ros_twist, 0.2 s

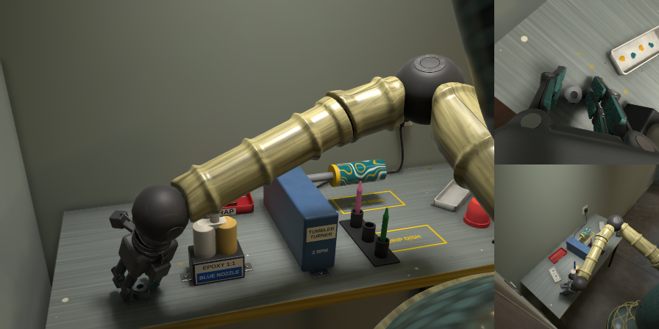R 706 154 30, 49 13 -86, 27 -96 0, 47. Camera -46 263 613, 83 -37 -43, -41 -91 -1

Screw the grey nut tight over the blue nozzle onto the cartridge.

twist: {linear: {x: 0.001, y: -0.001, z: -0.003}, angular: {x: 0.00, y: 0.00, z: 0.00}}
gripper: {position: 0.007}
